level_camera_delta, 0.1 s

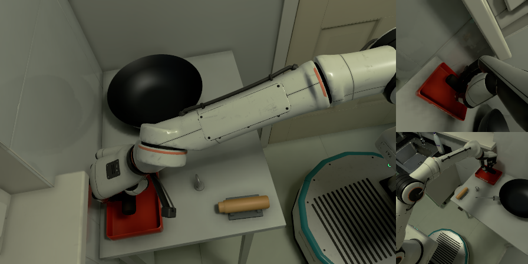R -234 722 301, -3 97 25, -99 1 -16, 26, tips 21 43 176, 33 90 178, 9 91 178, -14 61 79, -31 59 72. Base. Camera 1611, -7 84 54, 100 8 0

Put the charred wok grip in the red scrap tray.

R499501500500500501485t502525492i498487496m499487495r500500500l501500500
